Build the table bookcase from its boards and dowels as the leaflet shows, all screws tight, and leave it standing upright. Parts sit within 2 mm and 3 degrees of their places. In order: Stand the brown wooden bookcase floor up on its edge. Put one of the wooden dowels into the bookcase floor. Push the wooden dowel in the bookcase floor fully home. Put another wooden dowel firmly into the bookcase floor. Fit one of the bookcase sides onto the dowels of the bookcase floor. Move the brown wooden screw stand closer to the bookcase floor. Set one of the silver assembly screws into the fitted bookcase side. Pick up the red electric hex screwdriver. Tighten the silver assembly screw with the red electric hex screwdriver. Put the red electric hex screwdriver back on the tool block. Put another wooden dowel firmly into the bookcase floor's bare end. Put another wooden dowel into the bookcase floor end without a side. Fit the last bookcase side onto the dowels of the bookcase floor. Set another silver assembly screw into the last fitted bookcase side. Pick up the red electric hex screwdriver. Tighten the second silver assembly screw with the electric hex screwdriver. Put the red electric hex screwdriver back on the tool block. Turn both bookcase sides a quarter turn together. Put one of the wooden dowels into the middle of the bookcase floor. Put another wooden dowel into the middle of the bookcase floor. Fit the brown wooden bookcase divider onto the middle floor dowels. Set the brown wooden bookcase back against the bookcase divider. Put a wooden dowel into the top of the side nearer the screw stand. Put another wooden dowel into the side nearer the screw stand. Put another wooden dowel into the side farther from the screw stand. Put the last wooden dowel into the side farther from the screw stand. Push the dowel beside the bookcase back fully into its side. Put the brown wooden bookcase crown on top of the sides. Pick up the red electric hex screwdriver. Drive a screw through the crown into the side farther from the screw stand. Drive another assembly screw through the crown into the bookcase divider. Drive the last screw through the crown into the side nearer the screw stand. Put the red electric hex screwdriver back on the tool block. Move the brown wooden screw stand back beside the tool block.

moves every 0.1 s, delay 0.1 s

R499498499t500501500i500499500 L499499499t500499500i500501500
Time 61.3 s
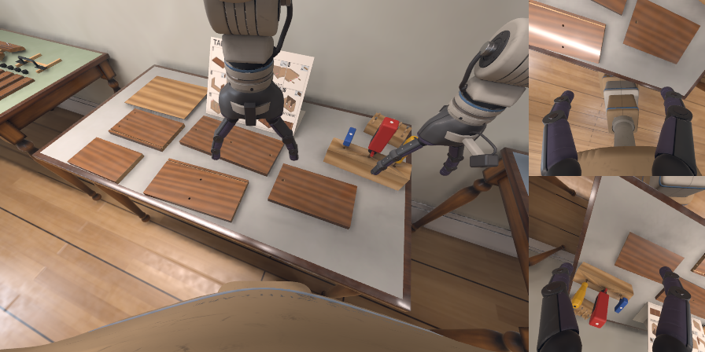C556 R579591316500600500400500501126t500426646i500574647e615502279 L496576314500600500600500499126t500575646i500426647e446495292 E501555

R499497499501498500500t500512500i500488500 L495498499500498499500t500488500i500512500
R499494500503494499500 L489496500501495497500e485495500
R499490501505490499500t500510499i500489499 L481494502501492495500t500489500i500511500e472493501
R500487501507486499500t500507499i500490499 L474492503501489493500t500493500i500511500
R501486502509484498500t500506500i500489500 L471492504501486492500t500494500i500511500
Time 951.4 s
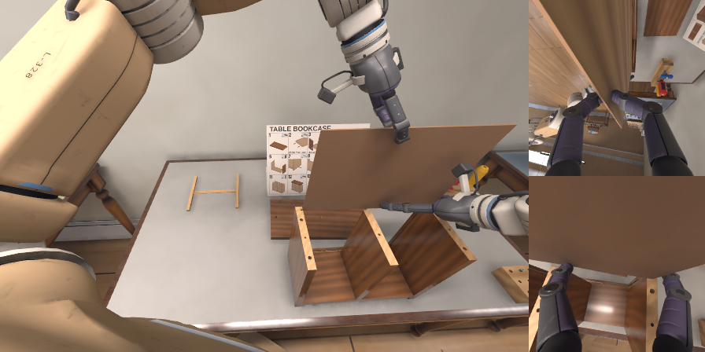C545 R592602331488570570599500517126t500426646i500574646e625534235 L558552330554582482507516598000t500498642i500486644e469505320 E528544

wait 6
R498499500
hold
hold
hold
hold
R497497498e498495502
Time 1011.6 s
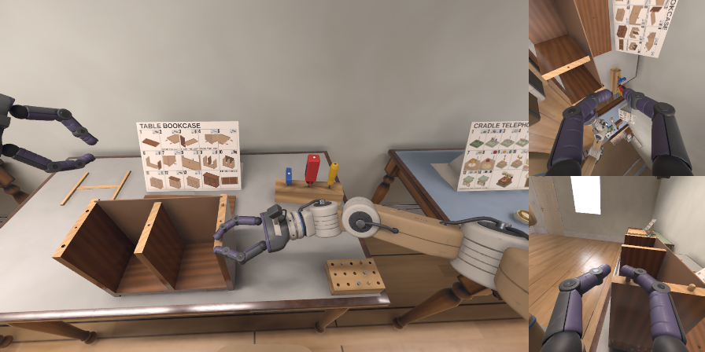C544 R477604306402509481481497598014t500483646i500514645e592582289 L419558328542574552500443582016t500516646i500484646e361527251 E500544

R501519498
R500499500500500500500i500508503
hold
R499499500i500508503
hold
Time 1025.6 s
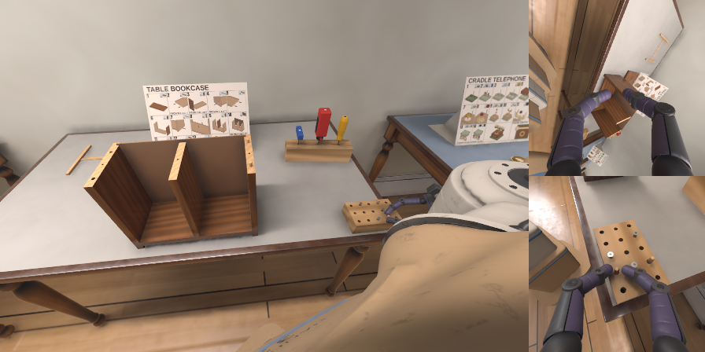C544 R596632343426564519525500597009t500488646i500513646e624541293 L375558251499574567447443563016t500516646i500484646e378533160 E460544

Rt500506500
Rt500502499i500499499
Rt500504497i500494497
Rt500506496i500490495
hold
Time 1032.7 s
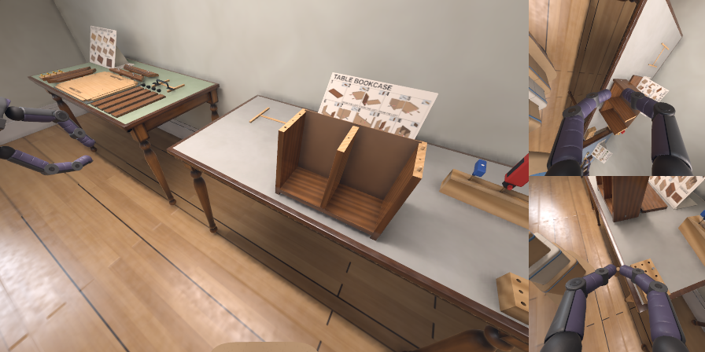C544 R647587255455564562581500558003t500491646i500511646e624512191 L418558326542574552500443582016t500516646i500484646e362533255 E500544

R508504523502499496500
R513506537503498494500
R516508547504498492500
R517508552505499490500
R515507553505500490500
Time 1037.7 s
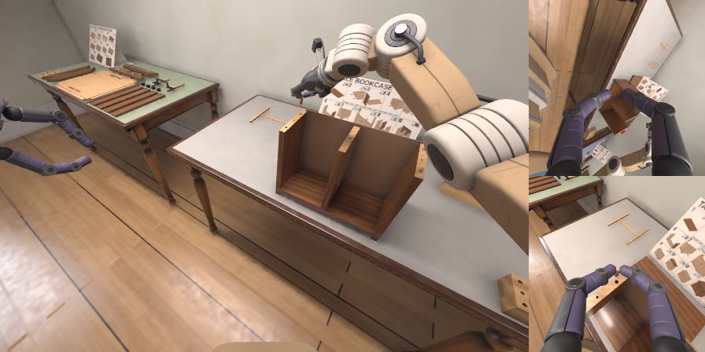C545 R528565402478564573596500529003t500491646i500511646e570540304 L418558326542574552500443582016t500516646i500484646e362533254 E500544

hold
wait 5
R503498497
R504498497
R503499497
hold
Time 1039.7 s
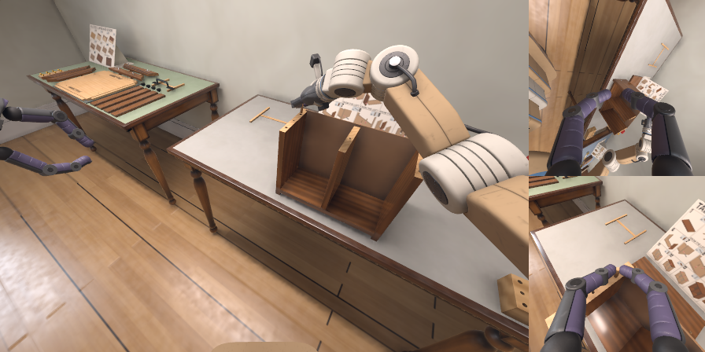C545 R529572400480561577595494529003t500491646i500511646e574553303 L418558326542574552500443582016t500516646i500484646e362533254 E500544

hold
R501500498
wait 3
Rt500506497i500488495
R501500499t500507497
hold
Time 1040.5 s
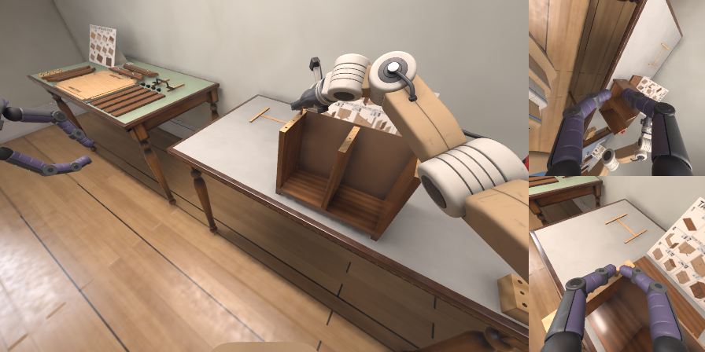C545 R529573400480561577595494529003t500491646i500511646e574554303 L418558326542574552500443582016t500516646i500484646e362533254 E500544

R501500498
R502501498
R502502498
R502502498
R501498498
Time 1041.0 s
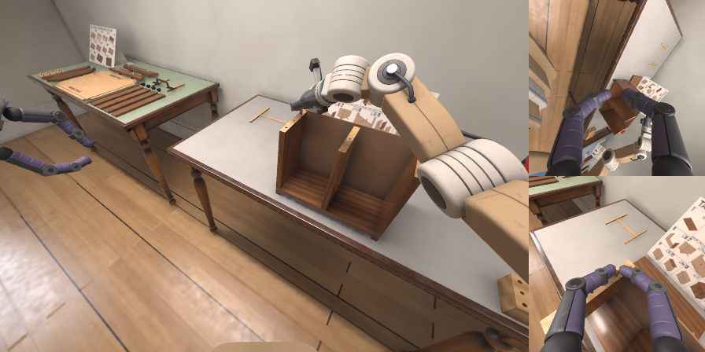C545 R529574401480561577595494529003t500491646i500510646e574554303 L419558326542574552500443582016t500516646i500484646e362533254 E500544

R501498498
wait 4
Rt500505498i500492497
Rt500501499i500498499
Rt500499500i500501500
Rt500497500i500503500
Rt500496500i500504500
hold
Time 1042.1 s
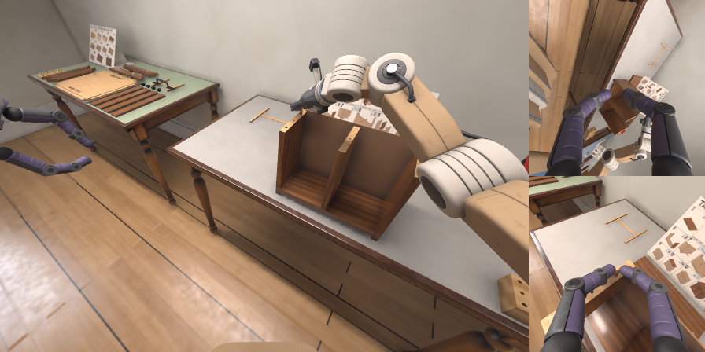C545 R529574401480561577595494529008t500489646i500513646e574554303 L418558326542574552500443582016t500516646i500484646e362533254 E500544

Rt500496500i500502500
Rt500497500
R501497498i500501500
R501494498
R501491498501500501500i500501501
R501491497503500501500e499506499
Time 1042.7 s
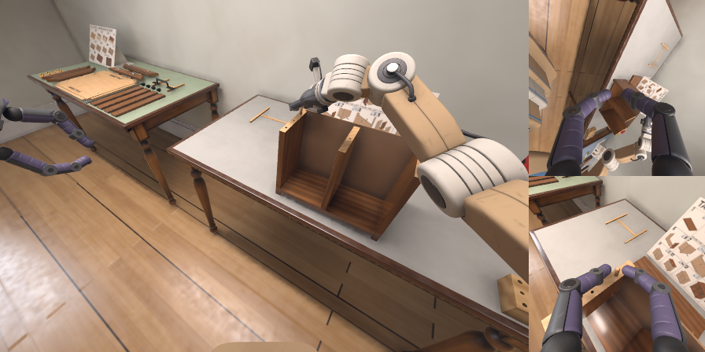C545 R529573401480561577595494529016t500484646i500516646e574553303 L418558326542574552500443582016t500516646i500484646e362533254 E500544

R501493497505500502500e503514497
R499495497507500503500
R499497498509500504500
R498498498512500505500
R497499497513499506500
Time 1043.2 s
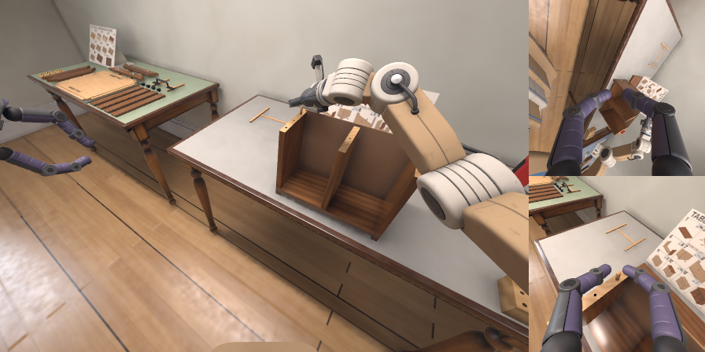C545 R528570400477550584596495529016t500484646i500516647e578563300 L418558326542574552500443582016t500516646i500484646e362533254 E500544

R497499496514499506500
R498499496514499506500
R498498497513499506500
R498498498512500505500
R498499498511500505500
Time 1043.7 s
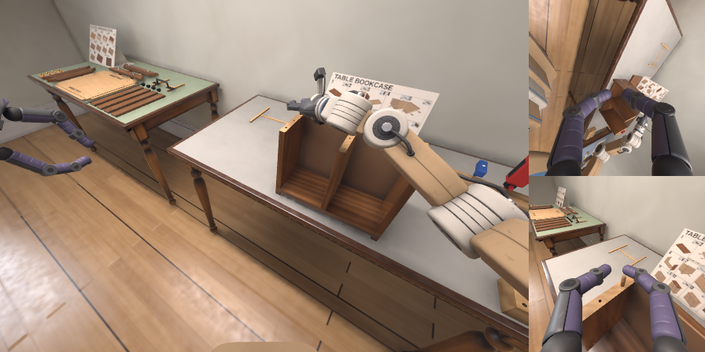C545 R526569400472527592596499529016t500484646i500516647e585573295 L418558326542574552500443582016t500516646i500484646e362533254 E500544

R499499498509500504500
R500499498507500503500
R500501498506500502500
R500504498e501502499
R501505498
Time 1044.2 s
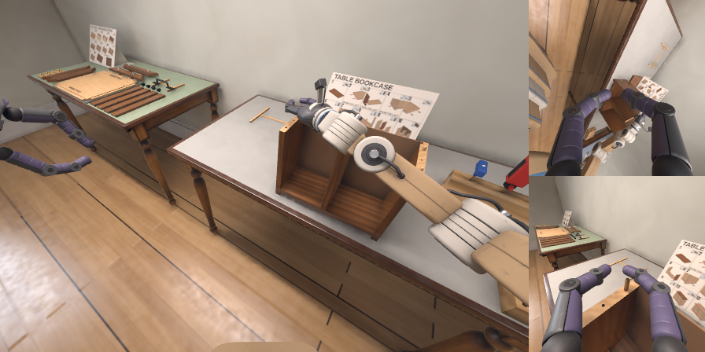C545 R525570399471513595596500529016t500484646i500516647e586576293 L418558326542574552500443582016t500516646i500484646e362533254 E500544

R501503499
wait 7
R501498499
hold
hold
hold
R501500499
R501502499
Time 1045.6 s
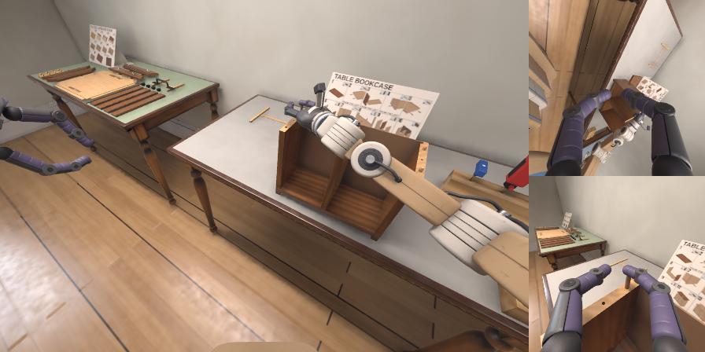C545 R525571400471512595596500529016t500484646i500516647e586576293 L418558326542574552500443582016t500516646i500484646e362533254 E500544

R501504499
R501504499
R501505499
R501507499500499500500
R501508499
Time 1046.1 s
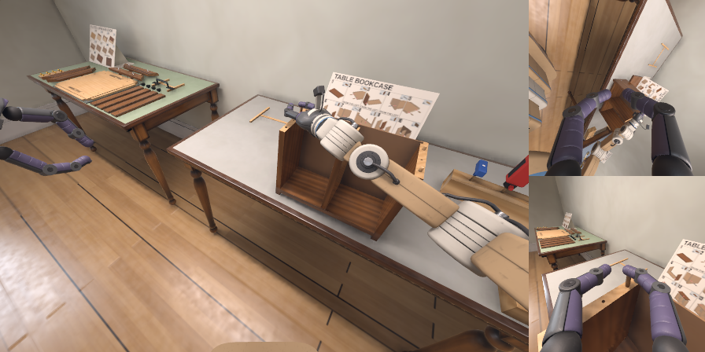C545 R525572400471512595596500529016t500484646i500516647e586577293 L418558326542574552500443582016t500516646i500484646e362533254 E500544

R502509499
R501510499i500500499
R501512499
R501513499
R502514499
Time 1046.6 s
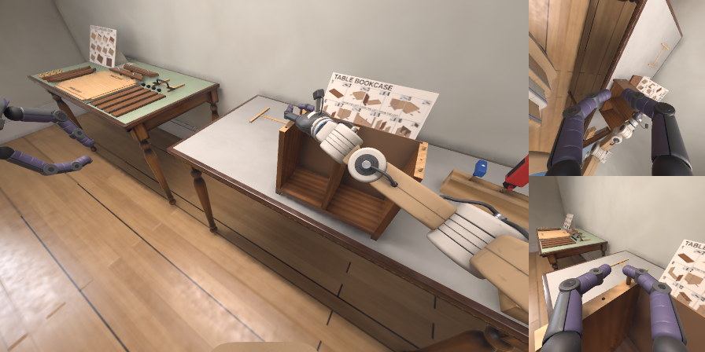C544 R524574400470510595595500530016t500484646i500516646e585578293 L418558326542574552500443582016t500516646i500484646e362533255 E500544

R502515500i500501501
R502517500
R502518500
R502520501i500503502
R502521501
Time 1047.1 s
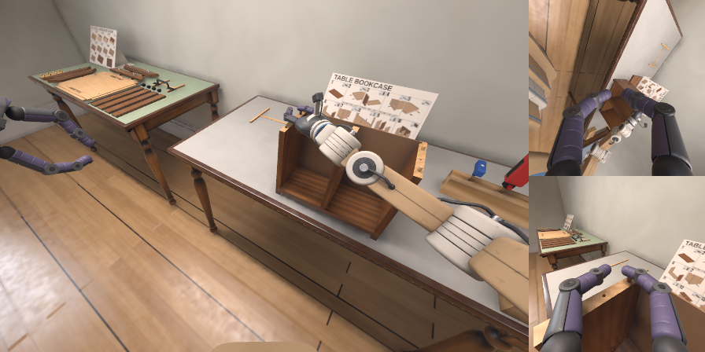C544 R524576400470510595595499530012t500484646i500512644e585580293 L419558327542574552500443582016t500516646i500484646e362534256 E500544

R503507503i500507503
R503508501i500509504
Ri500510504
Ri500511505
Ri500512505
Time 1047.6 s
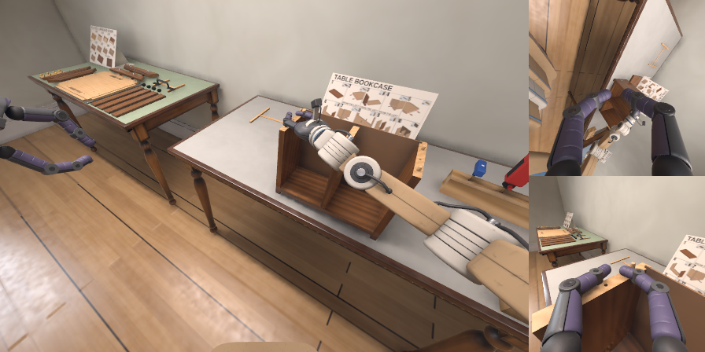C544 R524579400470511595595500530012t500483646i500512645e584580292 L419558327542574552500443582016t500516646i500484646e362533256 E500544

Ri500513505
R503506502
R503504503i500514504
R504499503t500499500i500515504
R504494502i500515504
R503487502i500515504
R504480501i500514503e503490505
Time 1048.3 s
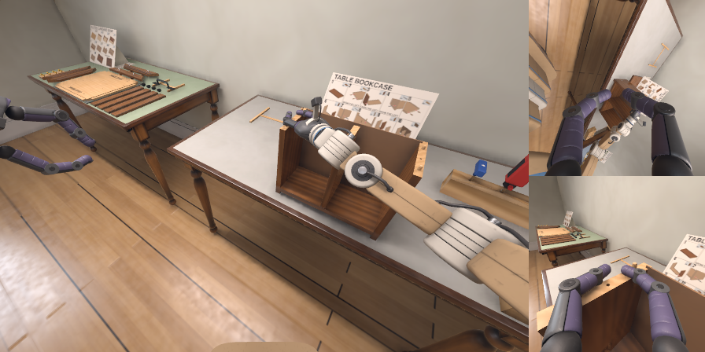C545 R524578400470512595595500530018t500483646i500517647e585579292 L419558326542574552500443582016t500516646i500484646e363533255 E500544

R505481500t500501500i500509502e503489505
R508487501499500500500i500505501
R506492501i500493498
Ri500490497
Ri500490497
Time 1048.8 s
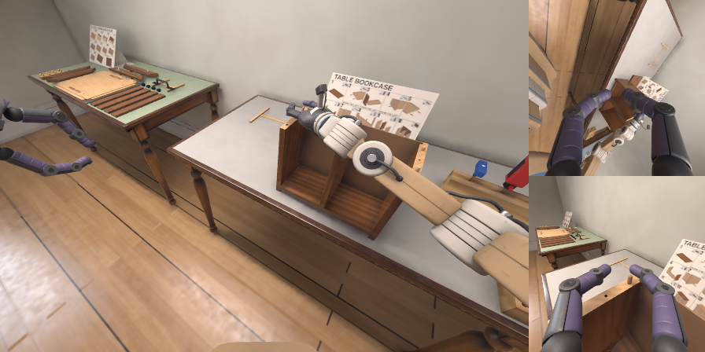C545 R526572401470513595595500530024t500483646i500524649e586576293 L418559326542574552500443582016t500516646i500484646e362533254 E500544

R501498499
hold
hold
hold
R502498502500502500500
R502498505500504500500
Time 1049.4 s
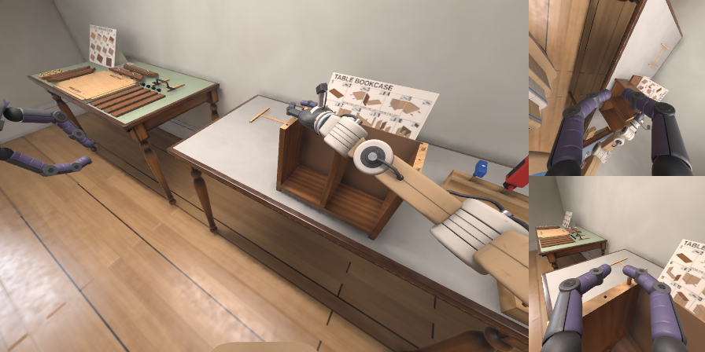C545 R526572401470513595595500530017t500483646i500516647e586576293 L418559326542574552500443582016t500516646i500484646e362533254 E500544

R501498505
R502498504501503501500
R502498502
R501498500500502500500
hold
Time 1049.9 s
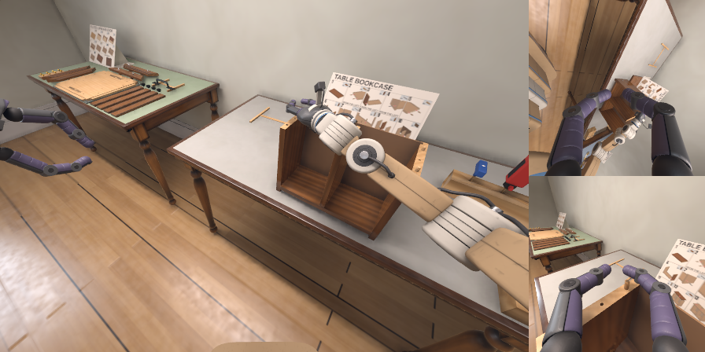C545 R527572404475513596597501525017t500483646i500516647e583575294 L418559326542574552500443582016t500516646i500484646e362533254 E500544

hold
R502499499
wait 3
R501500499
R501502499
R501503498
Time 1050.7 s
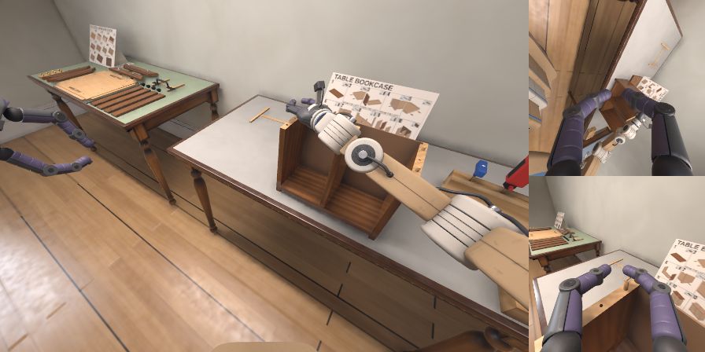C545 R527572404476513596597500524017t500483646i500516647e582575294 L418559326542574552500443582016t500516646i500484646e362533254 E500544

R502504498
R502504499501500500500
R501504499
R501503498
R501503498
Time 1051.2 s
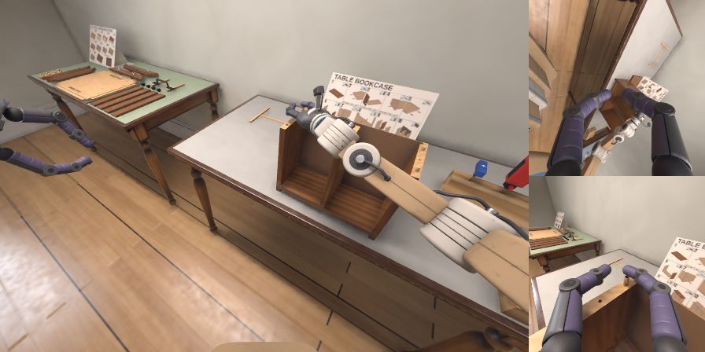C545 R527575404476512596597500524017t500483646i500516647e582577294 L418559326542574552500443582016t500516646i500484646e362533254 E500544

R501504499500499500500
R501506499
R502507498
R501509498
R500507498i500495499
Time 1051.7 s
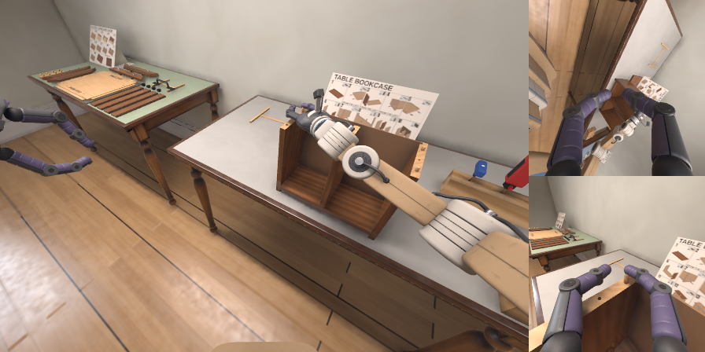C545 R527577405475512596597500525021t500483646i500521648e582577293 L418559326542574552500443582016t500516646i500484646e362533254 E500544

R500504497i500494498
R500503497i500493498
R500504497i500492497
R500505497
R500507497500500500500i500491497
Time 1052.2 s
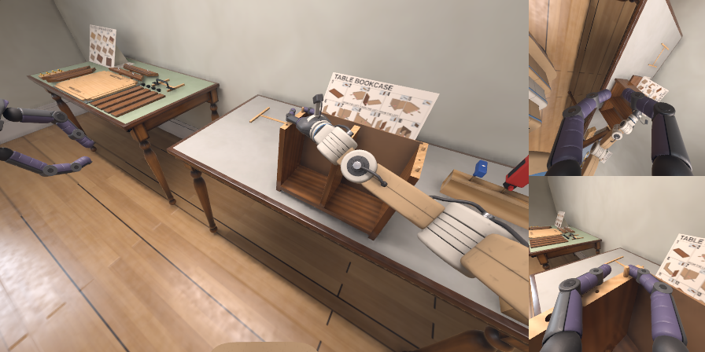C545 R527579405475511596597500525020t500483646i500520648e582578293 L418559326542574552500443582016t500516646i500484646e362533254 E500544

Ri500491497
Ri500490497
Ri500489496
R499507497
Ri500488496
R499505497
R499503497t500499500i500488495
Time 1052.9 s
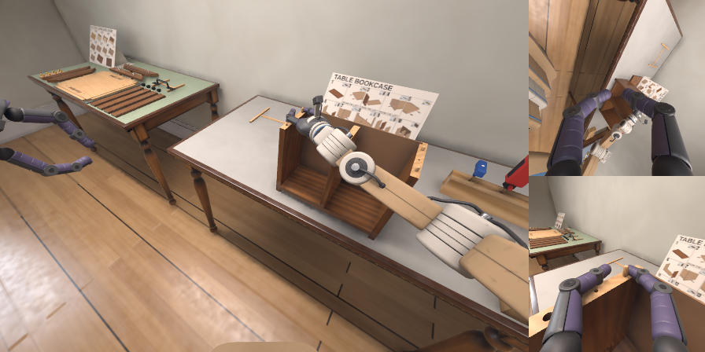C545 R527579405476510596597500525019t500483646i500519647e581578293 L418559326542574552500443582016t500516646i500484646e362534254 E500544

R499499497i500487495e502497502
R499494496
R499487496i500487495
R499480496t500501500
R498480496i500492497
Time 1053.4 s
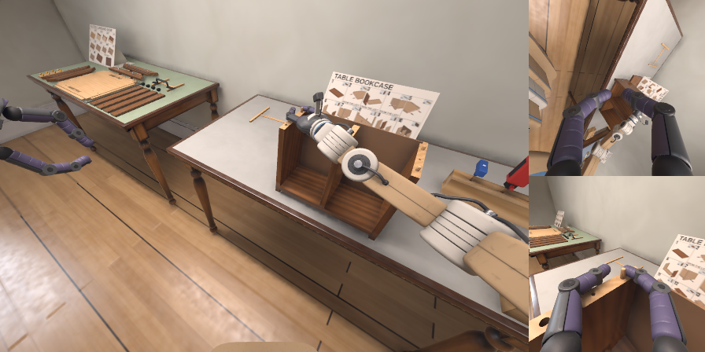C545 R527576404475512596597500525013t500483646i500512645e583576293 L418558325542574552500443582016t500516646i500484646e362533253 E500544

R496486496498500500500i500496499
R496491497i500506503
Ri500509504
Ri500509503
hold
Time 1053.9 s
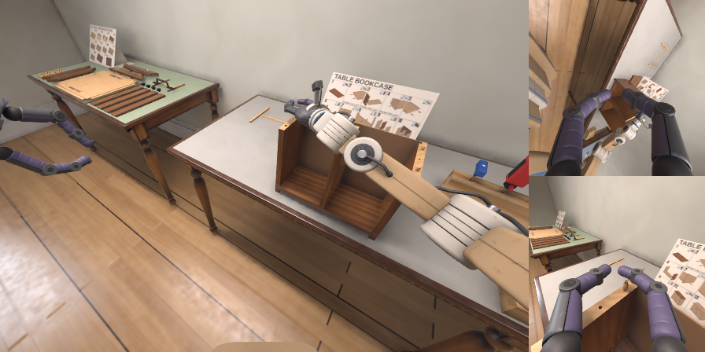C545 R525571404475514596597500525013t500483646i500512646e582575295 L418558326542574552500443582016t500516646i500484646e362533254 E500544

hold
hold
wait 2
R500500496500499500500
R500502494501498500500
R500504494501498501500
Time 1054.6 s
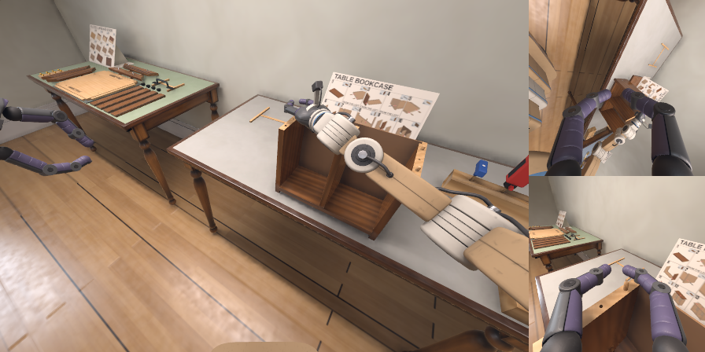C545 R525572403474513596597500526016t500483646i500516646e583576294 L418558326542574552500443582016t500516646i500484646e362533254 E500544

R500505495
R501504497
R501505498
R501504498
R501502498
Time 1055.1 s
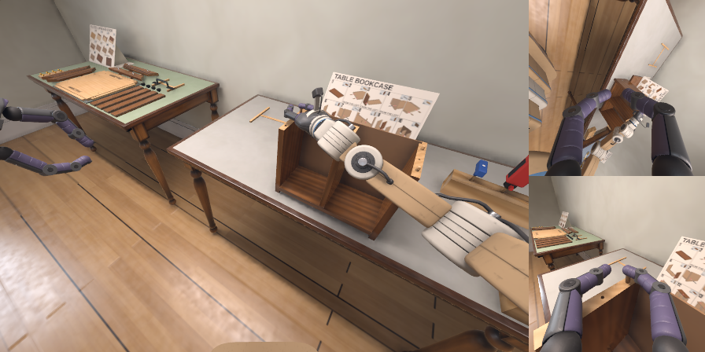C545 R525575402473512596596501527016t500483646i500516646e583578293 L418558326542574552500443582016t500516646i500484646e362533254 E500544

R501502499
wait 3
R501502499
R501504499
R501506499
R501508498
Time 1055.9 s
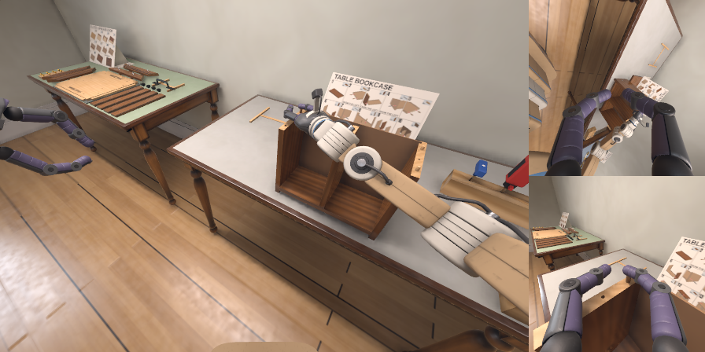C545 R525575402473512596596501527016t500483646i500516646e583578293 L418558326542574552500443582016t500516646i500484646e362533254 E500544

R501510499
R502512499
R502513499i500500501e500500500
R502515500i500501501
R502515501
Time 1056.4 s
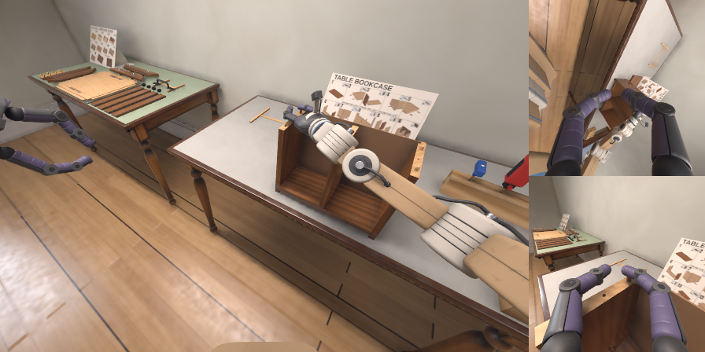C544 R525577402473512596596500527011t500483646i500511645e583579294 L419558326542574552500443582016t500516646i500484646e362534255 E500544

R502503502i500508503
R502504500i500509503
Ri500510504
R503505501i500511504
Ri500512504
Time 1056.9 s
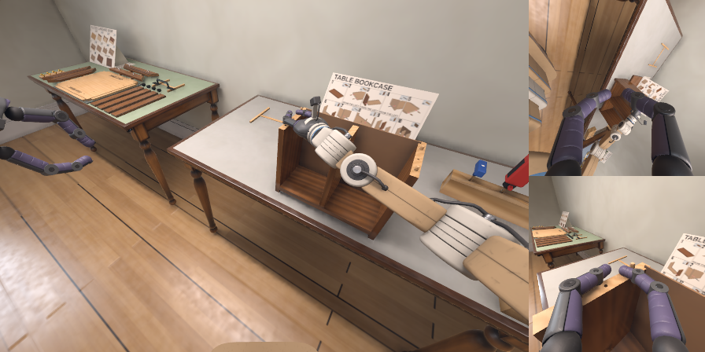C544 R525579402473512596596500527011t500483646i500511645e583579293 L419558326542574552500443582016t500516646i500484646e362533255 E500544

Ri500513504
Ri500514504
Ri500515505
R504502501i500516505
R504497501499500500500
R504488502i500516504
R504479501i500515503
R502469499
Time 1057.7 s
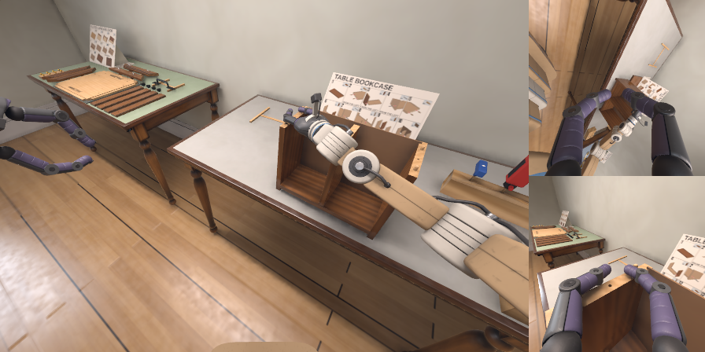C545 R525575402473513595596500527022t500483646i500522649e583577293 L419559326542574552500443582016t500516646i500484646e362533254 E500544

R502463498i500505500e502484508
R501464498i500493498e501483509
R501470499i500489497
R501480499
hold
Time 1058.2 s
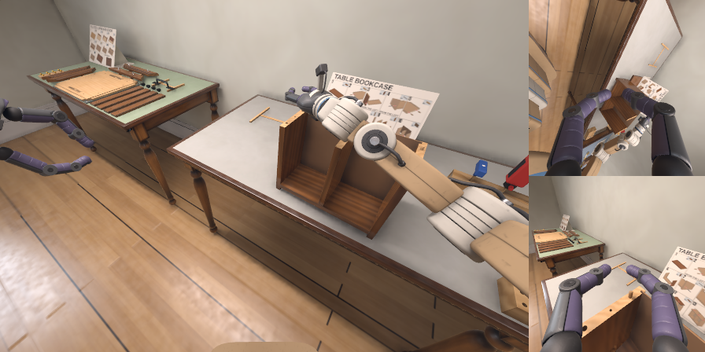C545 R525560402473513595596500527019t500483646i500519647e584571296 L418558326542574552500443582016t500516646i500484646e362533254 E500544

hold
hold
Ri500499500 B501501498
B504505490
B509511479
R500499500 B513517469
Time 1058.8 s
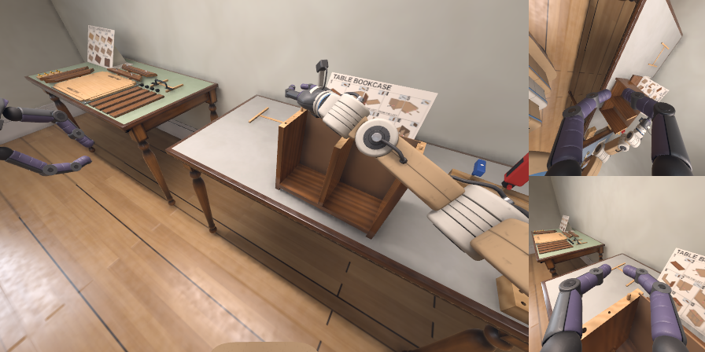C544 R525559402473512595596501527017t500483646i500517647e583571297 L418558326542574552500443582016t500516646i500484646e361533257 E500544

B518522459
B522526450
B525531441
B528534434
B532537427
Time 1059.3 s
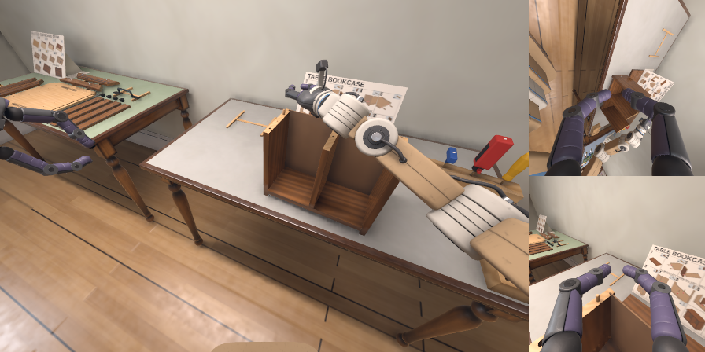C545 R525560402473513595596501527017t500483646i500516647e584571296 L418558326542574552500443582016t500516646i500484646e361533259 E500544

B535540422
B536541420
B536541419
B536541419
B535540423
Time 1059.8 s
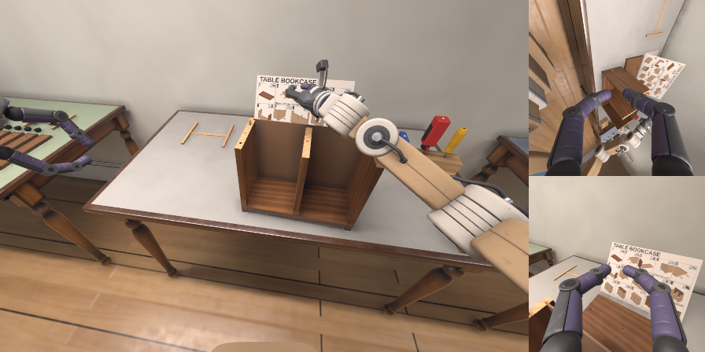C545 R525560402473513595596500527017t500483646i500516647e584571295 L419559326542574552500443582016t500516646i500484646e361533260 E500544

B533538426
B530535432
B528533436
B524528445
B519524455
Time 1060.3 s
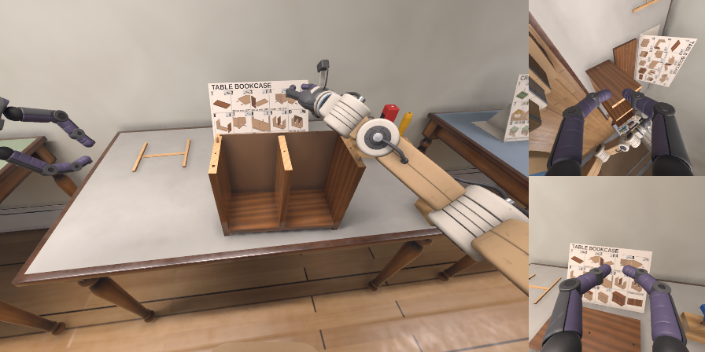C545 R525560402473513595596501527017t500483646i500516647e585571295 L419558326542574552500443582016t500516646i500484646e362533258 E500544

B515519465
B511513475
B506507486
hold
hold
